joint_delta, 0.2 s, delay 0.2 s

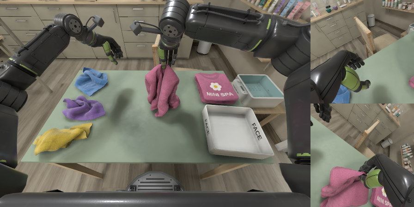R joints 105 22 -90 94 72 -84 73, 537 -34 219, -6 0 -100, 100 -1 -6, 0, tips 13 45 122, 21 56 125, 4 58 126, -13 51 122, -28 53 109. L joints 82 40 -65 71 84 -65 25, 641 187 191, -7 -37 -93, -98 19 0, 47, tips 15 -16 124, 21 -78 125, 4 -78 125, -12 -78 121, -27 -80 109. Torso joints 359. Base. Head 0 52. Camera 99 1 520, 61 0 -79, 0 -100 0

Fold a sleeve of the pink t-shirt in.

R488495494478485516489500t506525486i498481492m501489495r500500500l500500500 L500501500501500500500501t500500500i500500500m500499500r500500500l500500500 B500500500
